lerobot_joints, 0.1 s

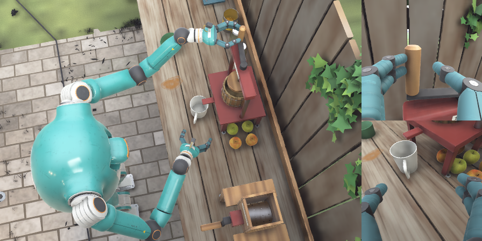R joints 43 26 -41 101 40 -49 92, 512 59 156, 47 68 -56, 82 -57 0, 114, tips 0 -66 145, 12 65 147, -12 65 147. L joints 60 30 20 81 -133 46 -113, 740 348 536, 97 -24 9, -24 -97 0, 41, tips 0 27 145, 12 -31 147, -12 -32 147. Torso joints 473. Camera 340 -515 2024, 6 34 -94, 98 -20 -1
{"right_j1.pos": 43.3, "right_j2.pos": 26.0, "right_j3.pos": -41.1, "right_j4.pos": 101.2, "right_j5.pos": 40.4, "right_j6.pos": -49.0, "right_j7.pos": 91.9, "right_grip.pos": 91, "right_thumb_x.pos": 0.0, "right_thumb_y.pos": -66.5, "right_thumb_z.pos": 145.4, "right_index_x.pos": 11.5, "right_index_y.pos": 64.9, "right_index_z.pos": 146.8, "right_middle_x.pos": -11.5, "right_middle_y.pos": 65.1, "right_middle_z.pos": 146.9, "left_j1.pos": 59.6, "left_j2.pos": 29.9, "left_j3.pos": 19.9, "left_j4.pos": 81.2, "left_j5.pos": -133.3, "left_j6.pos": 46.0, "left_j7.pos": -112.6, "left_grip.pos": 33, "left_thumb_x.pos": 0.0, "left_thumb_y.pos": 26.6, "left_thumb_z.pos": 145.2, "left_index_x.pos": 11.5, "left_index_y.pos": -31.1, "left_index_z.pos": 147.2, "left_middle_x.pos": -11.5, "left_middle_y.pos": -32.3, "left_middle_z.pos": 147.1, "t1.pos": 473.3}

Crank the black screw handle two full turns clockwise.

{"right_j1.pos": 43.1, "right_j2.pos": 26.3, "right_j3.pos": -41.1, "right_j4.pos": 101.1, "right_j5.pos": 40.9, "right_j6.pos": -48.7, "right_j7.pos": 91.6, "right_grip.pos": 91, "right_thumb_x.pos": 0.0, "right_thumb_y.pos": -66.4, "right_thumb_z.pos": 145.4, "right_index_x.pos": 11.5, "right_index_y.pos": 65.0, "right_index_z.pos": 146.8, "right_middle_x.pos": -11.5, "right_middle_y.pos": 65.1, "right_middle_z.pos": 146.9, "left_j1.pos": 63.0, "left_j2.pos": 26.5, "left_j3.pos": 18.7, "left_j4.pos": 77.2, "left_j5.pos": -138.4, "left_j6.pos": 43.5, "left_j7.pos": -112.3, "left_grip.pos": 34, "left_thumb_x.pos": 0.0, "left_thumb_y.pos": 29.9, "left_thumb_z.pos": 145.7, "left_index_x.pos": 11.5, "left_index_y.pos": -30.1, "left_index_z.pos": 146.2, "left_middle_x.pos": -11.5, "left_middle_y.pos": -29.1, "left_middle_z.pos": 146.8, "t1.pos": 473.8}
